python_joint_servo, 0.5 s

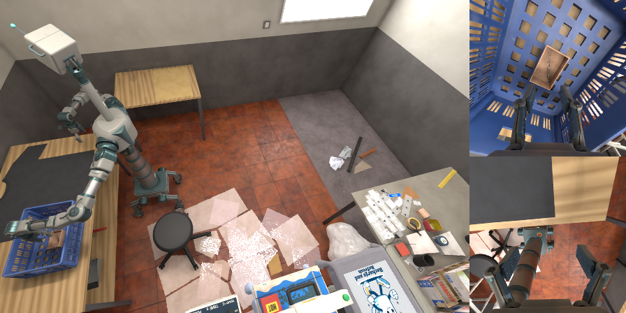R joints 77 49 -75 132 85 -97 80, 350 -161 705, 0 3 -100, 2 -100 -3, 96. L joints 59 71 -58 75 80 -89 -62, 467 575 643, -1 0 -100, -89 -45 0, 45. Torso joints 404. Base. Camera -573 1063 2041, -15 -53 -84, -98 20 5
right.servo_j([1.335, 0.859, -1.311, 2.296, 1.487, -1.698, 1.391])
right.gripper.move(0.096)
left.servo_j([1.032, 1.244, -1.008, 1.313, 1.395, -1.558, -1.083])
left.gripper.move(0.045)
torso.move(0.404)
base.move(0.000, 0.000, 0.000)

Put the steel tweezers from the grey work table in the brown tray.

left.servo_j([1.153, 1.248, -0.952, 1.328, 1.389, -1.738, -1.082])
left.gripper.move(0.060)
